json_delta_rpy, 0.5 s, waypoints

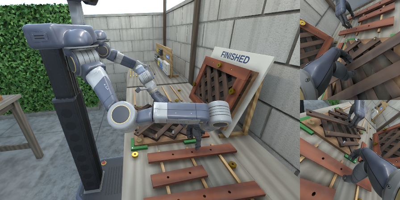R 512 -369 86, 0 0 -100, 1 100 0, 60, tips 15 9 124, 24 84 126, 6 85 125, -10 40 66, -22 40 59. L 414 -111 81, 1 -1 -100, -69 72 -1, 25, tips 15 -26 124, 24 -66 126, 6 -66 126, -10 -42 56, -22 -42 51. Base. Camera 273 -841 536, 10 90 -43, 99 -13 -4

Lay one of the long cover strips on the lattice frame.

{"right": {"position": {"x": -1.3, "y": -1.7, "z": -32.8}, "thumb": {"thumb_x": 0.3, "thumb_y": 0.3, "thumb_z": 0.4}, "index": {"index_x": 0.0, "index_y": 0.2, "index_z": 0.0}, "middle": {"middle_x": 0.0, "middle_y": 0.2, "middle_z": 0.3}, "ring": {"ring_x": 0.0, "ring_y": -0.2, "ring_z": -0.5}, "little": {"little_x": 0.2, "little_y": -0.1, "little_z": -0.6}}, "left": {"position": {"x": 1.6, "y": -0.2, "z": -13.9}, "rotation": {"roll": -0.8, "pitch": 0.6, "yaw": 0.6}, "grip": 0.11, "thumb": {"thumb_x": 0.8, "thumb_y": -12.2, "thumb_z": -3.4}, "index": {"index_x": -1.4, "index_y": 5.9, "index_z": -1.7}, "middle": {"middle_x": -0.4, "middle_y": 6.6, "middle_z": -2.2}, "ring": {"ring_x": -0.5, "ring_y": 0.5, "ring_z": 0.7}, "little": {"little_x": 0.4, "little_y": 0.0, "little_z": -0.1}}}
